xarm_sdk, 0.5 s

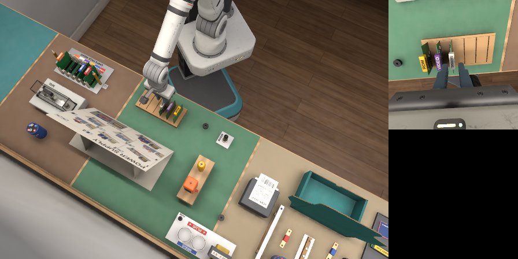R 284 -330 952, 0 -1 -100, -81 -59 0, 21. Base. Camera 797 -416 2080, -28 13 -95, 41 91 0
arm.set_servo_cartesian([284.4, -329.8, 951.8, 179.9, -0.5, -54.1])
arm.set_gripper_position(159)
base.move(0.0, 0.0, 0.0)

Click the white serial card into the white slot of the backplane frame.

arm.set_servo_cartesian([284.5, -329.4, 936.6, 180.1, -0.5, -54.1])
base.move(0.1, 0.0, 0.0)
